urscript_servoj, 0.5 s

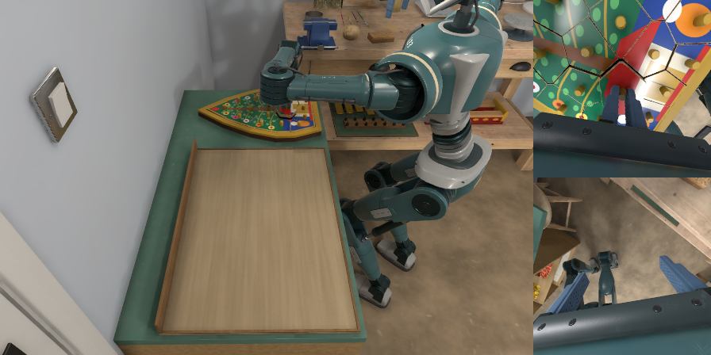R joints -12 122 31 113 -55 91 -144, 356 -323 290, 0 0 -100, 0 -100 0, 110. L joints 92 45 -100 104 -91 81 20, 455 187 66, 1 0 -100, -64 -77 -1, 11. Torso joints 298. Base. Camera -256 1040 801, 49 -51 -71, -73 -69 0
servoj([-0.2157, 2.1316, 0.5479, 1.9755, -0.9580, 1.5940, -2.5120]) # right
rq_move(0) # right
servoj([1.6048, 0.7777, -1.7407, 1.8166, -1.5919, 1.4201, 0.3407]) # left
rq_move(229) # left
set_torso([0.298])
set_base([0.000, 0.000, 0.0000])

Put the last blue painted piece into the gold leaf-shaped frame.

servoj([1.5936, 0.7746, -1.7443, 1.8052, -1.6009, 1.4106, 0.3425]) # left
rq_move(255) # left
set_base([0.000, 0.000, 0.0002])
